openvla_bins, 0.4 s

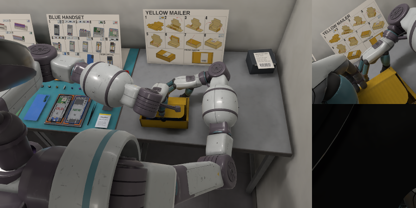R 83 -34 1210, -41 53 74, -91 -29 -30, 40, tips 21 28 153, 30 88 155, 6 88 154. L 31 7 1061, 11 50 86, -11 86 -49, 51, tips 21 -22 153, 30 -92 154, 6 -94 154. Base. Camera 986, -10 -60 -79

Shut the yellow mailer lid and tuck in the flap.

128 128 128 128 128 128 85 128 128 128 128 128 127 128 128 128 129 130 134 158 129 124 44 127 132 129 128 129 129 128 131 128 128 128 128
